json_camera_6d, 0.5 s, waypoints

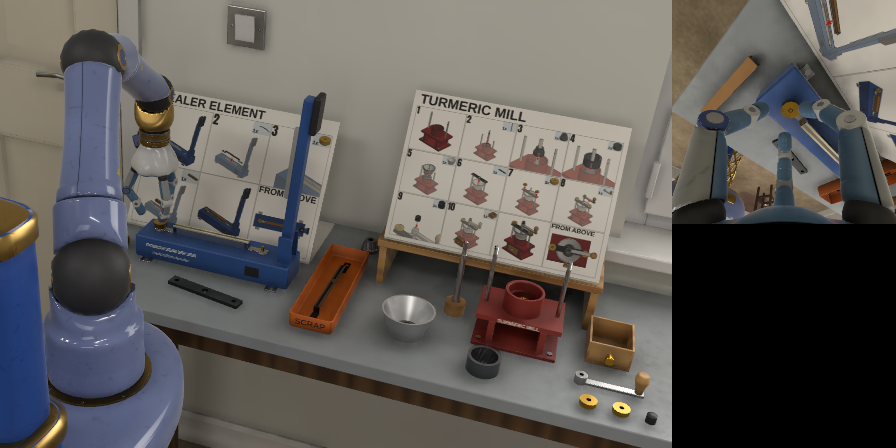R -365 -30 1782, -9 87 48, 100 5 8, 40, tips 0 -28 146, 25 14 146, -24 15 146. Base. Camera 947, 9 -88 -47
{"arm": {"position": [-0.365, -0.030, 1.782], "rotation": [-0.041, -0.488, 0.872, 0.996, 0.055, 0.077], "gripper": 0.040, "thumb": [0.000, -0.028, 0.146], "index": [0.025, 0.014, 0.146], "middle": [-0.024, 0.015, 0.146]}, "base": [0.000, 0.000, 0.000]}

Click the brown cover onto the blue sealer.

{"arm": {"position": [-0.400, -0.029, 1.761], "rotation": [-0.777, -0.363, 0.514, 0.623, -0.329, 0.710], "gripper": 0.042, "thumb": [0.000, -0.029, 0.147], "index": [0.025, 0.014, 0.147], "middle": [-0.024, 0.015, 0.146]}, "base": [0.000, 0.000, -0.001]}
